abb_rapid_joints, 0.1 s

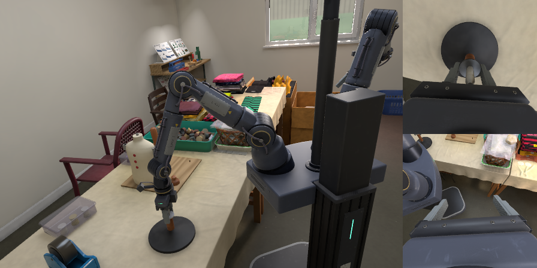R joints 111 -2 54 103 25 90 47, 280 -382 407, 23 65 -73, 94 -33 0, 110. L joints 66 34 -27 104 31 28 134, 86 595 99, 0 0 -100, 91 -41 0, 47. Torso joints 584. Base. Camera -765 636 816, 88 -22 -41, -29 -95 -11
T_ROB_R: MoveAbsJ [110.8,-2.1,53.5,102.9,24.6,89.8,46.9], vmax, fine, tool0;
T_ROB_R: g_MoveTo 110.0;
T_ROB_L: MoveAbsJ [65.8,33.9,-27.3,104.3,31.0,27.5,134.1], vmax, fine, tool0;
T_ROB_L: g_MoveTo 46.9;
Set_torso [584.2];
Set_base [0.0,0.0,0.0];

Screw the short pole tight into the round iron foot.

T_ROB_L: MoveAbsJ [66.2,34.2,-27.0,104.1,31.3,27.4,133.8], vmax, fine, tool0;
T_ROB_L: g_MoveTo 37.1;
Set_base [0.0,-0.1,0.0];
